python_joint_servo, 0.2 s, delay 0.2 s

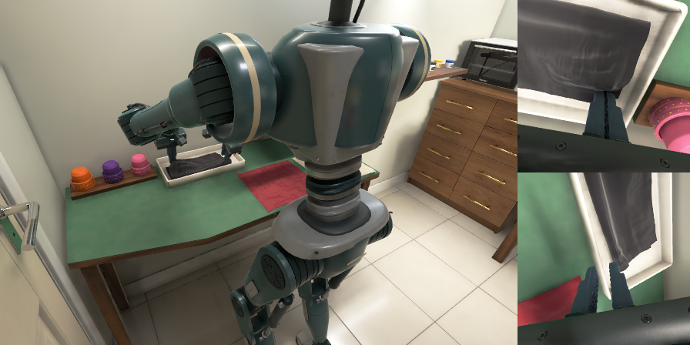R joints 86 1 -123 89 -125 62 20, 467 29 834, 45 -2 -89, 89 -4 45, 16. L joints 61 22 -76 54 61 -68 31, 603 195 799, 17 0 -99, 3 100 1, 2. Torso joints 445. Base. Camera -383 434 1374, 70 -46 -55, -54 -84 2
right.servo_j([1.499, 0.010, -2.154, 1.556, -2.179, 1.087, 0.341])
right.gripper.move(0.016)
left.servo_j([1.067, 0.384, -1.325, 0.934, 1.069, -1.191, 0.543])
left.gripper.move(0.002)
torso.move(0.445)
base.move(0.000, 0.000, 0.000)

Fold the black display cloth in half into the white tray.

left.servo_j([1.061, 0.436, -1.323, 1.035, 1.059, -1.218, 0.586])
left.gripper.move(0.003)
